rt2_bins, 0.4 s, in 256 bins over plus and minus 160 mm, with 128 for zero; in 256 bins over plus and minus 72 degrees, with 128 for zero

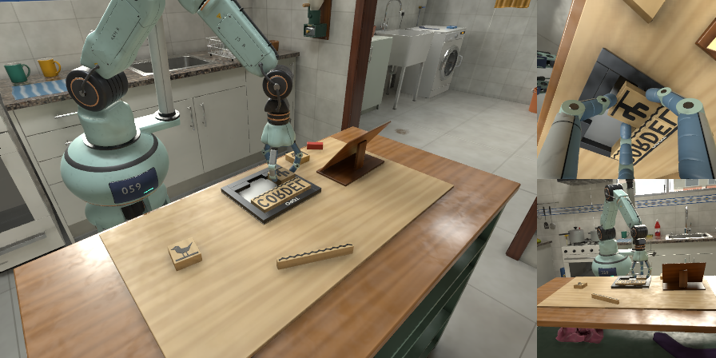R 393 309 50, 0 0 -100, 100 2 0, 52, tips 0 -24 146, 34 20 147, -34 18 147. Base. Camera 954 -209 496, -65 55 -53, 66 75 -2

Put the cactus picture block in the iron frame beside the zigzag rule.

0 131 131 122 128 128 128 188 128 128 128 128 128 128 128 128 128 128 128 128
